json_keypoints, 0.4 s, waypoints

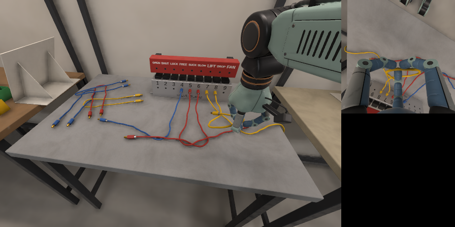R 411 56 1015, 7 -12 -99, 6 99 -12, 8, tips 0 -12 132, 11 5 132, -11 6 133. Base. Camera 92 222 1318, 75 11 -66, 14 -99 0
{"arm": {"points": [402.9, 70.9, 1133.4, 410.1, 41.9, 1016.3, 411.8, 70.1, 1012.9], "thumb": [0.0, -12.4, 132.1], "index": [10.6, 5.4, 132.5], "middle": [-10.8, 5.9, 132.9]}, "base": [0.0, 0.0, 0.000]}

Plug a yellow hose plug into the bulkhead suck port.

{"arm": {"points": [398.9, 45.7, 1108.3, 398.2, 22.2, 989.6, 406.7, 52.3, 987.7], "thumb": [0.0, -13.4, 132.1], "index": [11.9, 7.5, 132.5], "middle": [-11.8, 6.9, 131.9]}}
